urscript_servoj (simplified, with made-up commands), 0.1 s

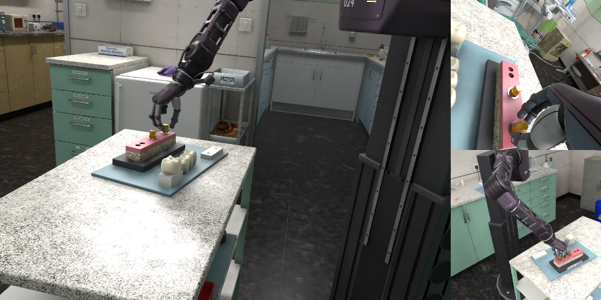R joints 77 75 -131 99 3 -13 85, 396 -362 81, -2 -1 -100, 97 23 -2, 19, tips 13 23 105, 20 55 105, 5 55 105, -9 34 54, -18 33 48. Torso joints 862. Base. Camera 576 609 360, -32 -89 -32, -95 32 8
servoj([1.3394, 1.3095, -2.2811, 1.7285, 0.0589, -0.2289, 1.4913])
rq_move(195)
set_thumb([0.013, 0.023, 0.105])
set_index([0.020, 0.055, 0.105])
set_middle([0.005, 0.055, 0.105])
set_ring([-0.009, 0.034, 0.054])
set_little([-0.018, 0.033, 0.048])
set_torso([0.862])
set_base([0.000, 0.000, 0.0000])

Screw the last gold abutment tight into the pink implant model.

servoj([1.3807, 1.2475, -2.3363, 1.5131, -0.1924, 0.2428, 1.3992])
rq_move(196)
set_thumb([0.013, 0.023, 0.104])
set_middle([0.005, 0.054, 0.105])
set_ring([-0.009, 0.034, 0.055])
set_little([-0.018, 0.033, 0.049])
set_torso([0.865])
set_base([0.000, 0.000, -0.0001])
